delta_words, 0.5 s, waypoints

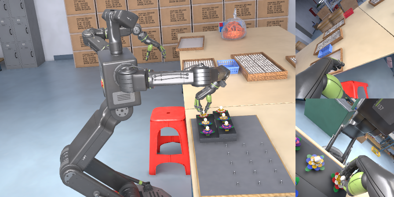R 231 742 1718, 0 100 -1, -100 0 -2, 5, tips 11 39 123, 23 60 126, 4 59 125, -13 54 122, -27 56 109. L 1 562 2231, 0 100 0, -98 0 -21, 96, tips 15 12 123, 21 -106 124, 4 -106 125, -13 -107 122, -28 -104 102. Base. Camera 815, -3 35 94, 100 9 0

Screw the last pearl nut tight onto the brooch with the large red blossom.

R left 2 near 3 cw 60 close 5t510515494i498487495m500494497r500501500l500500500 L near 1 tipaway 0 B500500500
